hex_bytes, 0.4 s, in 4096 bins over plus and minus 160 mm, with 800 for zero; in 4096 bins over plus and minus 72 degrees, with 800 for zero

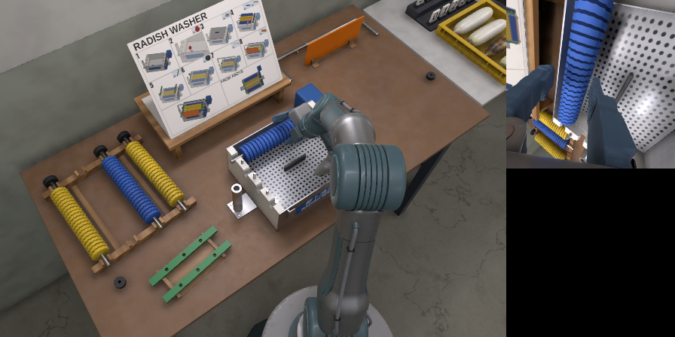R 107 1038 731, -32 89 33, 51 46 -73, 57. Base. Camera 1172, 0 86 52, 100 0 0

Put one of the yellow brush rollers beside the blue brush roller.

5B272A72A7BF7B470B3D5800800800
